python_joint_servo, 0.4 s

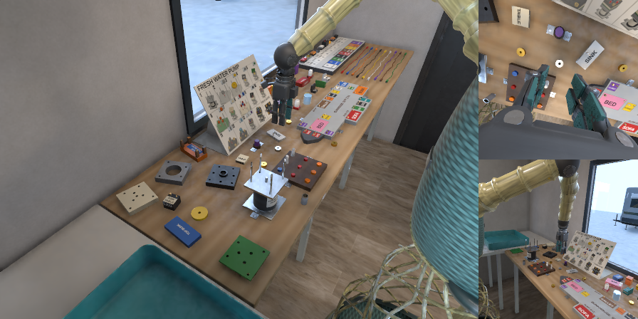R joints 129 41 29 114 -72 -51 51, 669 -278 162, -1 0 -100, 0 -100 0, 44. Torso joints 713. Base. Camera 283 644 744, 41 -66 -63, -85 -53 0
arm.servo_j([2.250, 0.712, 0.504, 1.990, -1.252, -0.892, 0.885])
arm.gripper.move(0.044)
torso.move(0.713)
base.move(0.000, 0.000, 0.000)

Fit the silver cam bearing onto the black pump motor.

arm.servo_j([2.121, 0.671, 0.475, 1.956, -1.351, -0.773, 0.948])
